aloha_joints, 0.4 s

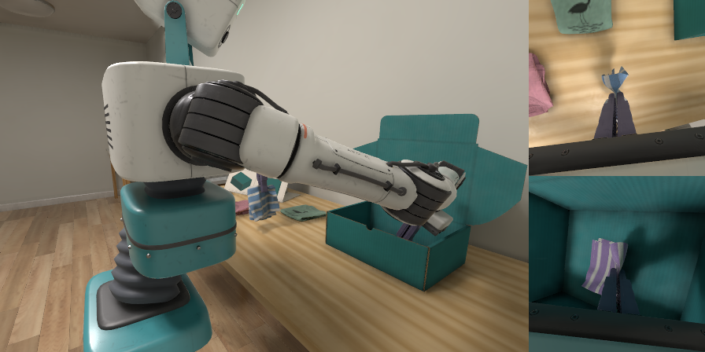R joints 68 20 -61 43 -95 75 13, 645 -138 44, 10 44 -89, 5 -90 -44, 3. L joints 67 62 -59 110 -90 96 46, 427 275 157, 1 -17 -98, 2 -98 17, 3. Torso joints 374. Base. Camera -89 -558 405, 52 83 -20, 85 -53 0
[1.169, 1.090, -1.030, 1.916, -1.564, 1.672, 0.808, 0.03, 1.183, 0.349, -1.072, 0.755, -1.661, 1.303, 0.232, 0.02, 0.374, 0.000, 0.000, 0.000]

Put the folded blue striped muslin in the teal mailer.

[1.169, 1.090, -1.030, 1.916, -1.564, 1.672, 0.808, 0.05, 1.199, 0.326, -1.129, 0.734, -1.727, 1.299, 0.261, 0.00, 0.374, 0.000, 0.000, 0.000]
